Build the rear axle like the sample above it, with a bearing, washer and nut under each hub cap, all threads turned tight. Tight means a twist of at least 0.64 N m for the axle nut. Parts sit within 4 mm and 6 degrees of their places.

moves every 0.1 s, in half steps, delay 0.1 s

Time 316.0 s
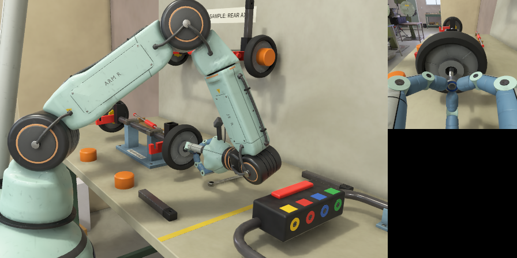C515 R499578491441514580574549546015t500484633i514508633m487507633e492493443

hold
hold
R499502501506500503500
R494502503512500508500
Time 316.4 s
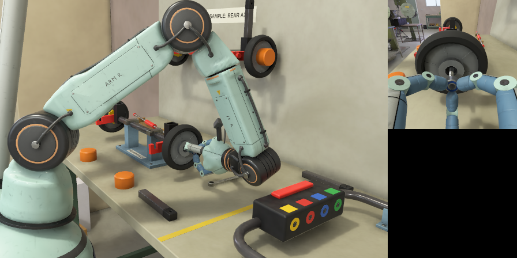C515 R499578491441513580573550546015t500484633i514508633m487507633e493494443

R493504507513500509500i489492491
R492504509512500508500
R492502509507500507500
R492500509506500505500
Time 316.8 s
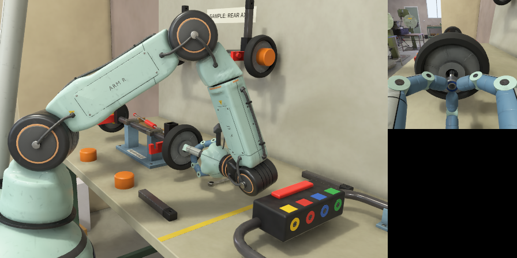C515 R498578492440502580570550551015t500484633i514508633m487507633e496499444

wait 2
R500500500
hold
R500500503t500511493i486491489m514492490
R493500510t500519486i477486478m523487479
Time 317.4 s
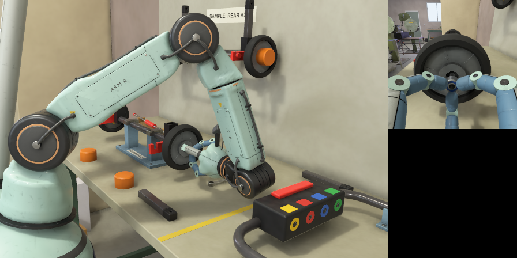C515 R497578493440500580569550552015t500484633i514507632m487507633e497500445

R487500518t500525479i471483466m529483467
R485500519t500525478m530483466
R485502519i470482466
R481502526t500525479
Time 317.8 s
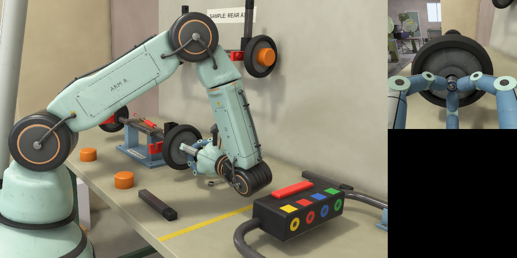C515 R495578495440500580569550552016t500484632i514509632m487509633e496499447

R477500531500500500500i470482467
R485500519
R483500525
R483500525
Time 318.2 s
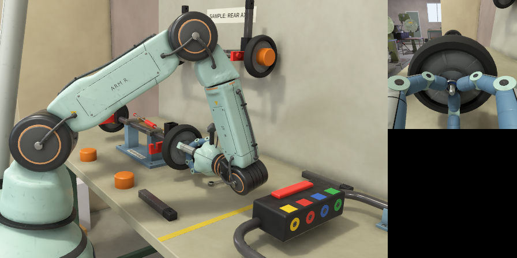C515 R494578498440499580569550552016t500484633i513508632m488510632e495499448

R483502525
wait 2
R491500513
R497500506t500520485i475486477m524484477
R499500501t500507496i490494494m510493494
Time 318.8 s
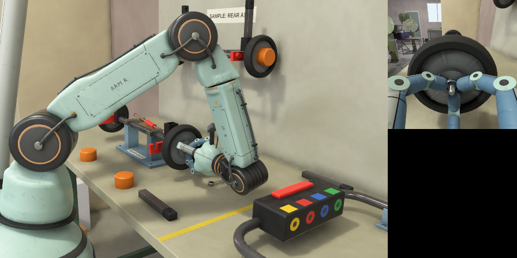C515 R494578498440500580569550552016t500483633i513508632m488510632e495499448

R499500501t500499500i501500500m500501500
Rt500497500i502502500m498502500
Rt500494500i505503500m495503500
R499500501t500493500i506504500m492503500
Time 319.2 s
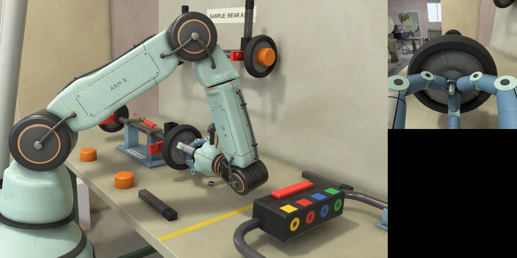C515 R494578498440500580569550552018t500482633i514508632m488510632e495499448

Rt500497499m494501500
Ri502501500
R503500497t500501500m499499500
R511500485
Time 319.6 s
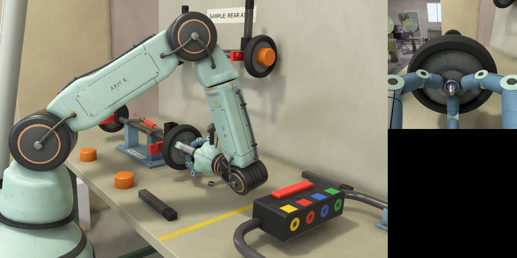C515 R494578498440500580569550552029t500477632i519511632m481512632e495499448

R519500474
R520498475493500496500
R513498482485500489500
R508496488485500489500
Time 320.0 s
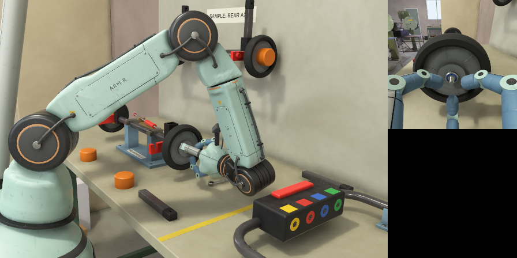C515 R497578493440504580571550550028t500478633i519511632m481511632e496499445

R504498493487500491500
R504498496
hold
hold
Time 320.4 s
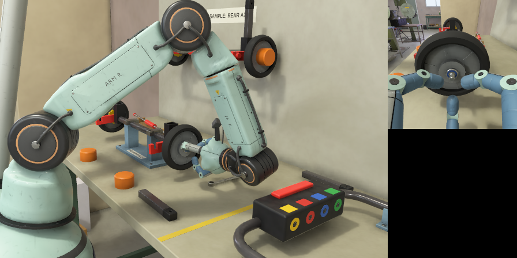C515 R498578491441513580573550546028t500478633i519511632m481511632e492494444

hold
R510500501498498487500
R521500503497496473500
R532502510495494463500
R538502515494492456500
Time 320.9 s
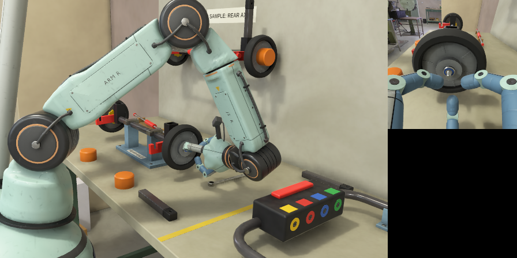C515 R501578492441520579577543547028t500478633i519511632m481511632e491492444

R538502524493488451500
R537504531493486451500
R534504534492484452500
R534502534492482452500
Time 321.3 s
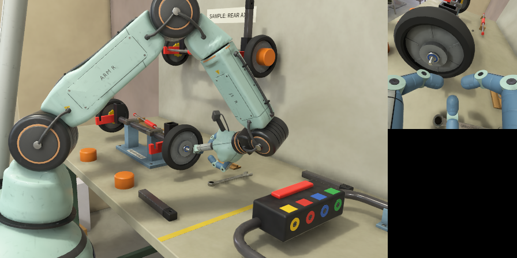C515 R509579496446543572583517553028t500478633i519511632m481511632e486487447

R534502534491480454500
R535504532488476454500
R535504532488476457500
R536504535488474457500
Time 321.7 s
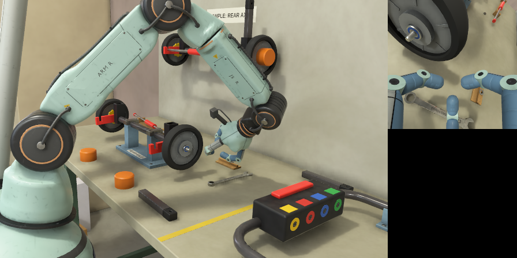C515 R516581503454565560575492565028t500478633i519511632m481511632e480484452

R530506535487472458500
R527506536485470460500
R524508538484468461500
R520510540484468464500
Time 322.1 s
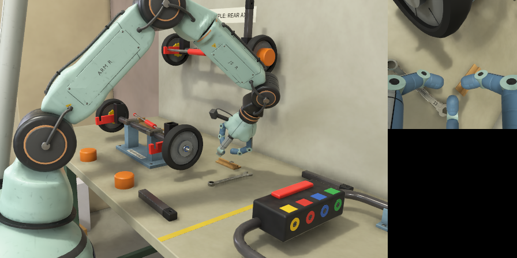C515 R524583511467583544554479581028t500478633i519511632m481511632e477483457

R518512543481466467500
R515514543480466468500
R511518545479464470500
R508518545477464471500
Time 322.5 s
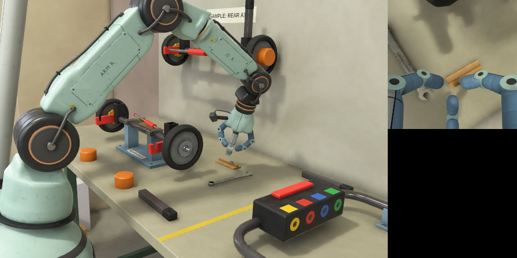C515 R529586520483596522521482596028t500478633i519511632m481511632e475485467

R508518545476464473500
R505518542478468477500
R503524530484478485500
R501526514491488492500
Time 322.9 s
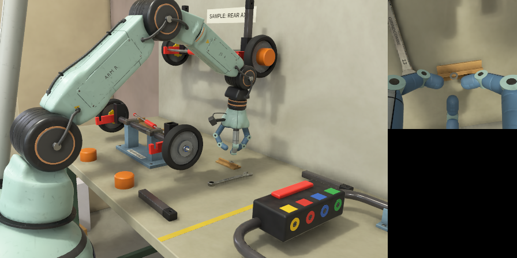C515 R530590528496600504496496600028t500478633i519511632m481511632e474489474

R500518506496494496500
hold
hold
hold
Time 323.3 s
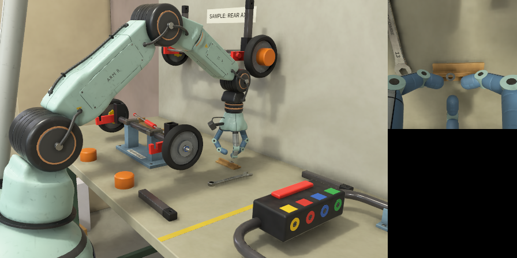C515 R531594530500600500490500599028t500478633i519511632m481511632e474492477

R500512494500496500500
R500524492500492500500
R500526494500494500500
R500522497
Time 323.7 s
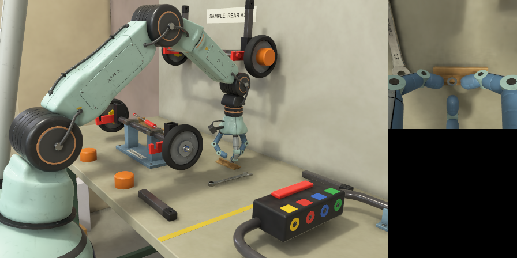C515 R530597529500600500486500599028t500478633i519511632m481511632e475492478

R500514500
hold
hold
Rt500505500i496498500m504497500
hold
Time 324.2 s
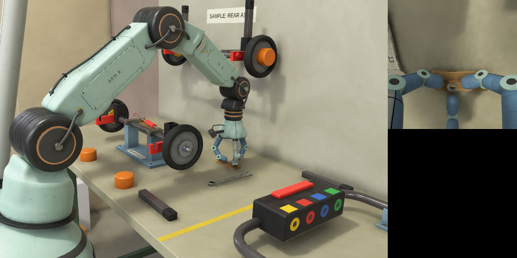C515 R530600529500600500486500599028t500478633i519511632m481511632e475493478

Rt500505500i496498500m504497500
Rt500504500i496497500m504498500
Rt500504500i496497500m504498500
Rt500504500i496497500m504498500
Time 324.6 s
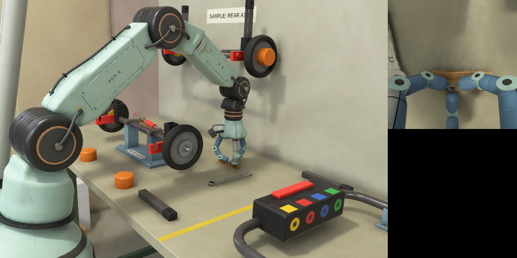C515 R530600529500600500486500599018t500483633i515509632m485508633e475493478

Rt500504500i496498500m504497500
Rt500504500i496498500m504497500
Rt500500499i499500500m501500500
Rt500502498i497498497m503498497
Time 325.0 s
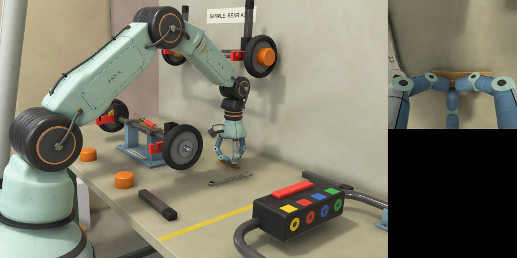C515 R530599529500600500486500599010t500487633i511506633m489506633e475493478

Rt500503497i495497496m505497496
Rt500504498i495497497
Rm503498498
Rt500503501i498499502m502499502
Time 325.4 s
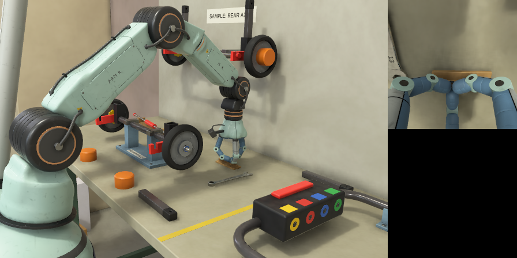C515 R530600529500600500486500599002t500490631i507504630m493504631e475493478

Rt500503502i498499502
Ri497499502m503499502
Ri498499500m502499500
Rt500503498i496498497m504498497
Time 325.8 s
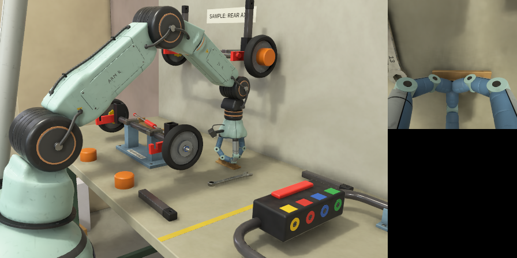C515 R530599529500600500486500599000t500492633i507504633m493504634e475493478

Rt500505496i494497495m506496495
Rt500505497
hold
hold
Rt500504497
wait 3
Rt500502498i496498497m504497497
Rt500496499i503502499m497501498
Rt500488501i510506500m490505500
Rt500486501i513507500m488507500
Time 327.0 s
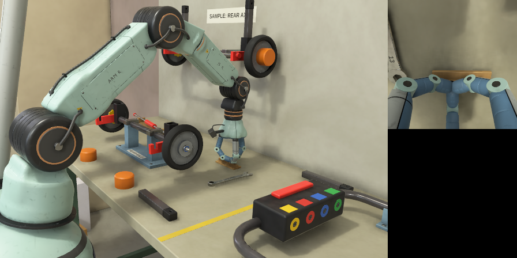C515 R530599529500600500486500599000t500492632i506504632m493504633e475493478

hold
Rt500493500i506503501
hold
Rt500500499
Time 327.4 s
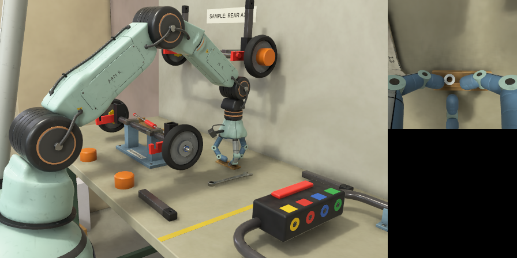C515 R530599529500600500486500599027t500478633i518510632m482510632e475493478

hold
Rt500501500
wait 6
R500494500
R500482500
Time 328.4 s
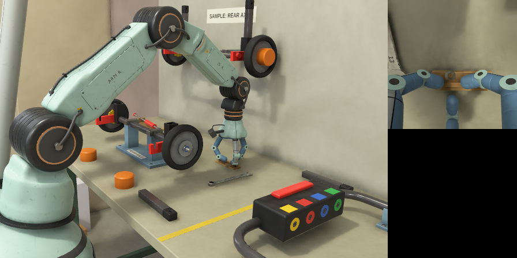C515 R530599529500600500486500599028t500478633i519511633m481511633e475493478

R500474500
R500472500
R500480500
hold
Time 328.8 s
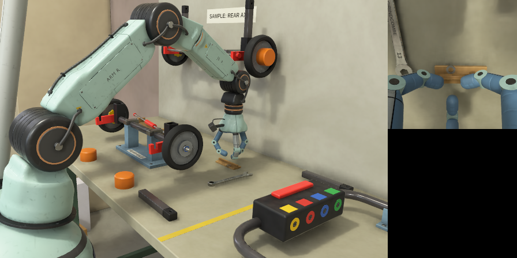C515 R530594529500600500486500599028t500478633i519511633m481511633e474491477

hold
hold
R499500499500510500500t500502499i498499499m502499499
R497502497500522500500t500504498i495497497m505497497
R496502496500534500500t500501499i498499499m502499499
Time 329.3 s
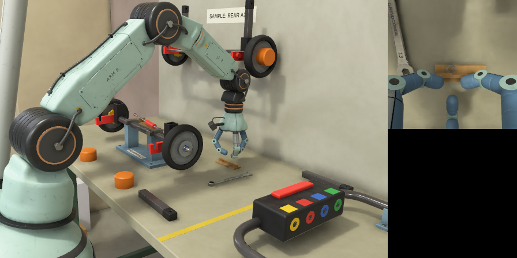C515 R530594529500600500489500599027t500478632i519511633m481511632e474491477

R494504495501542499500t500502499i496498498m503498498
R493504493501546499500t500499502i502501502m498501502
R491504492501548501500
R493504493501548501500t500499501
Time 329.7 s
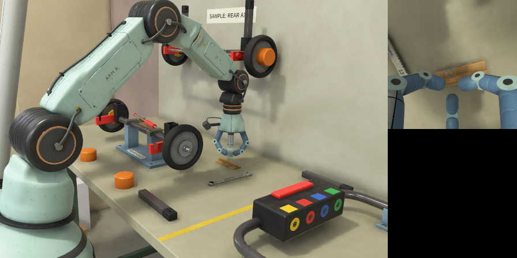C515 R529594528501600500519500598021t500480631i515509631m485509631e473490476

R494504492500548500500
R494504492500548500500
R493504493500548500500
R494504495500544500500
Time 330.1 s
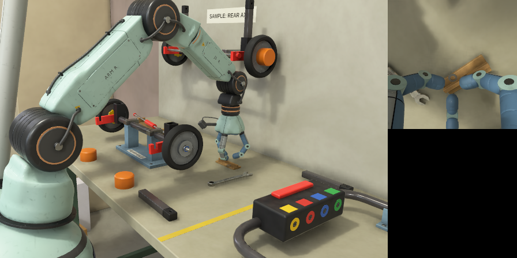C515 R527595526500600500557500582025t500480633i518510633m483510633e472488475

R494502495500540500500
R496502496500532500500
R496502496500524500500
hold
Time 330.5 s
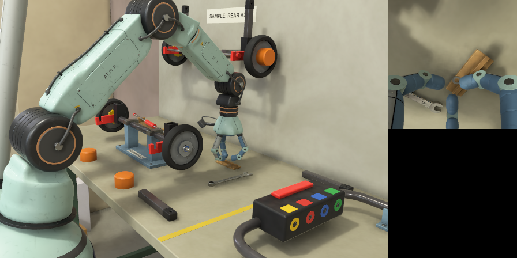C515 R526596525500600500577500563025t500480633i518510633m483510633e472488475

hold
hold
R512500508504500496500t500490500i508505500m491505500
R521500516509500490500
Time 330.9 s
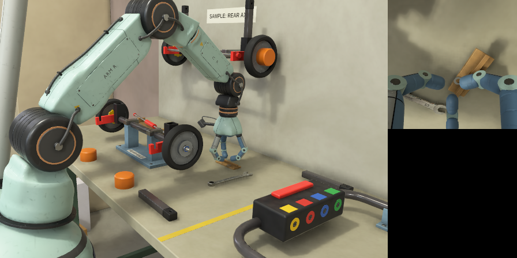C515 R526596525501600500579499561025t500479633i518510633m482510633e472488475

R524500519511500485500t500492500
R525500517511500485500m497502500
R525500517509500487500
R521500516511500488500
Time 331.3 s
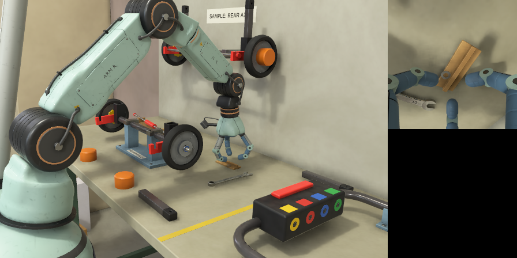C515 R531596529509599507579488560043t500470633i525514633m474515633e471487474

R510500509507500493500
hold
hold
hold
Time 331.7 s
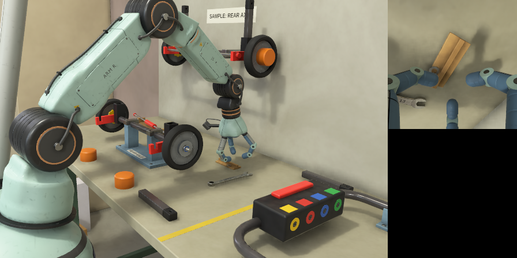C515 R534596531515598512578481560044t500470633i525515633m474515633e471487474

R501510501
R501518501
R500518500
R500514500
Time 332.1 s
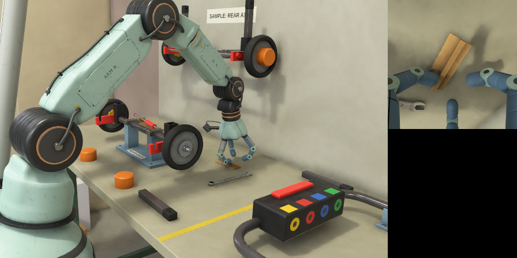C515 R534599531515598512578481560044t500470633i525515633m474515633e472488475

R500510500
R500508500
R500506500
hold
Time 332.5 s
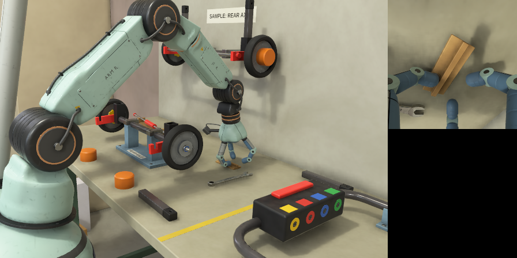C515 R534600531515598512578481560043t500470632i525515633m474515633e473489475

hold
R499504499
R496504496t500499502
R493504493
R493504493
